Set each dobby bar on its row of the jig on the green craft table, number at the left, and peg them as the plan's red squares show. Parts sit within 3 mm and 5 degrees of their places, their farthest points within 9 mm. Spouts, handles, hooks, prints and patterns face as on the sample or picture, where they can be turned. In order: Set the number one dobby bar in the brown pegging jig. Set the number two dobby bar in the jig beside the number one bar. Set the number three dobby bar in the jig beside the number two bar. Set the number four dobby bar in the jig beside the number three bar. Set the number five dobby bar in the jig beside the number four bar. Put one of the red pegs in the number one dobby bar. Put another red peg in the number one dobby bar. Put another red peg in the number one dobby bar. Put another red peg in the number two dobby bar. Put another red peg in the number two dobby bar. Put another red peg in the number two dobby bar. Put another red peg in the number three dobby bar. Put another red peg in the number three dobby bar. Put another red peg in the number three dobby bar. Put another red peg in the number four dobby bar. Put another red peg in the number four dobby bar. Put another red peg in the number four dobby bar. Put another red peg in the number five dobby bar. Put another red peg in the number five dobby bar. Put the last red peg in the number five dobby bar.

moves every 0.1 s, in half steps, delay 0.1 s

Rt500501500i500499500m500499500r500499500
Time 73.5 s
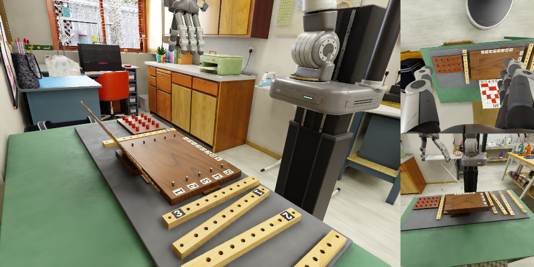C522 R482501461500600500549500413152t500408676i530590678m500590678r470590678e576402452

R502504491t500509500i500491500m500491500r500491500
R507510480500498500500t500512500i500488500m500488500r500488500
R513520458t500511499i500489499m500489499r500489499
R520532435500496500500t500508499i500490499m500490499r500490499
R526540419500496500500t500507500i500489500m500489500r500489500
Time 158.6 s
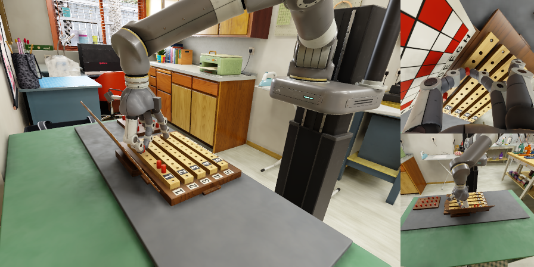C522 R460569396502600507530493595005t500485673i530603674m500514678r470595676e549463379

R500522500
hold
hold
R501512498t500514494i500503498m500475489
R501502498t500500501i500501500m500499500
R500500497t500499500m500501500
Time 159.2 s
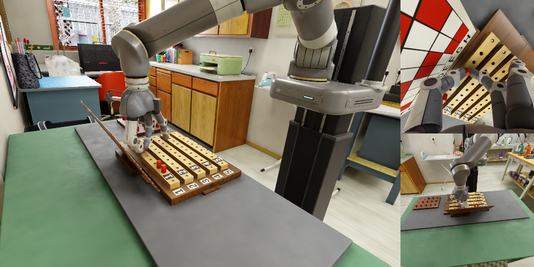C522 R460570396502600507530493595006t500485674i530602674m500514677r470595676e549463379

R500498500t500497500m500502500
R500498500t500496499m500502499
R500494500m500502500r500502499
R500482500t500497500i500503498m500504500r500505497
R499468504t500500501m500503500
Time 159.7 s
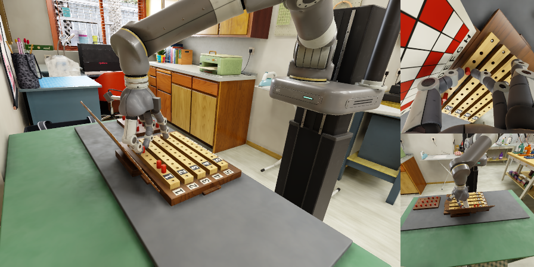C522 R460569396502600507530493595014t500481674i530603673m500518678r470596676e549462379

R496456526t500498501i500512492r500515492e501478508
R492452554t500497501i500513491m500501500r500520488
R487464582t500497501i500515489r500519488
R483480599t500497501i500510492r500513490
R483492605t500498501i500505495r500508494
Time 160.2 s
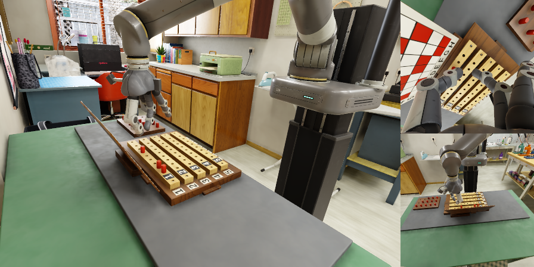C522 R458558410502600507530493595020t500478675i530618663m500521678r470618663e548456383

R485498606i500505496
R485500606r500503498
R482500606
R482500606i500501499e456504544
R485500606
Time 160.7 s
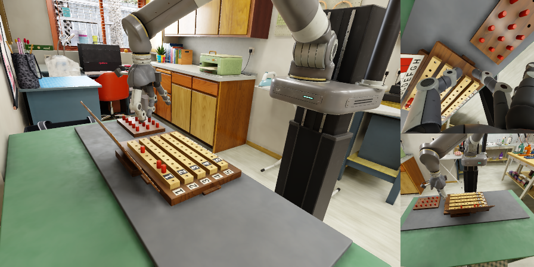C522 R453558439502600506530493595021t500477676i530624657m500521678r470624658e536452395

R485500606
R482500606
R483506605
R484514600
R486532586
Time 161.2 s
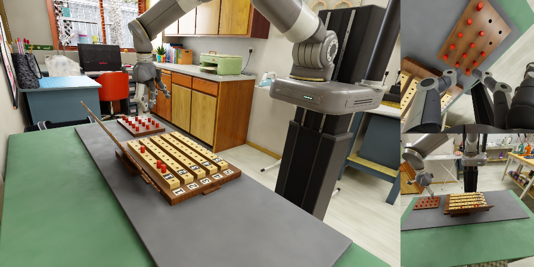C522 R449559468503600507530493595021t500477676i530625657m500521678r470624657e524453411

R490552566
R495558536
R498550511e485532502
R500534500e492526493
R501522498
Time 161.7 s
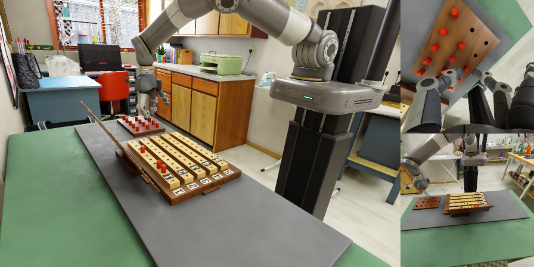C522 R447572480503600506530493595021t500477676i530625657m500521678r470624657e516461420

R501510498
hold
hold
R499502502t500504500m500496500
R499504502
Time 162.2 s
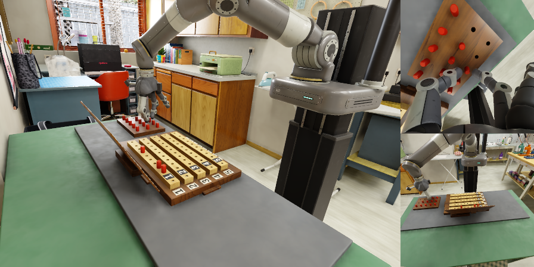C522 R447574480502600507530493595021t500477676i530625657m500521678r470624657e515463419

Rt500504500m500496500
Rt500504500m500496500
Rt500504500m500496500
Rt500504500m500496500
Rt500504498m500493497
R500498500t500515493i500494505m500476488r500495505
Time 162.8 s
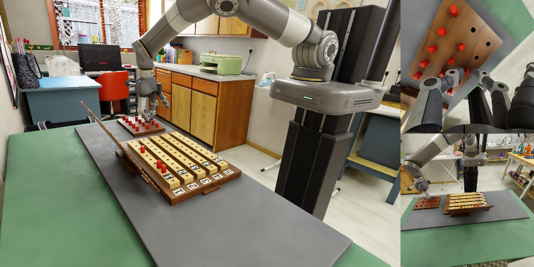C522 R447574480502600507530493595010t500482676i530625657m500516678r470624657e515464419

R500484500t500525487i500493506m500461477r500493506
R500466497t500529485i500493506m500457473r500493506
R505442486t500528485i500492506r500492506
R512428468i500492506r500492506
R525438437i500492506r500492506
